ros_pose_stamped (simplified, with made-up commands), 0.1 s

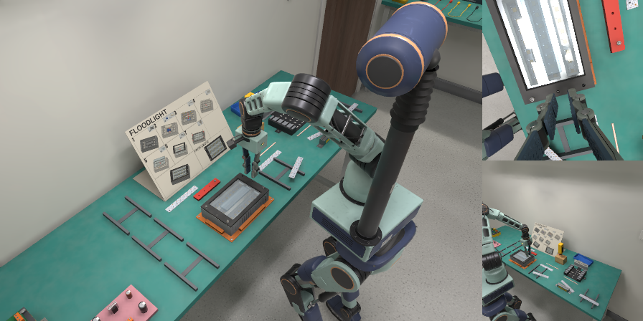R 385 163 116, -1 1 -100, 98 18 -1, 20. Base. Camera -361 816 1112, 56 -46 -69, -64 -77 -1
pose: {position: {x: 0.3852, y: 0.1634, z: 0.1165}, orientation: {x: -0.641, y: -0.768, z: 0.000, w: 0.005}}
gripper: {position: 0.0201}
base: {forward: 0.0000, left: 0.0000, turn_left: 0.000}

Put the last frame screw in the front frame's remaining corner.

pose: {position: {x: 0.4326, y: 0.1733, z: 0.1145}, orientation: {x: -0.641, y: -0.768, z: -0.001, w: 0.005}}
base: {forward: 0.0001, left: -0.0002, turn_left: 0.000}
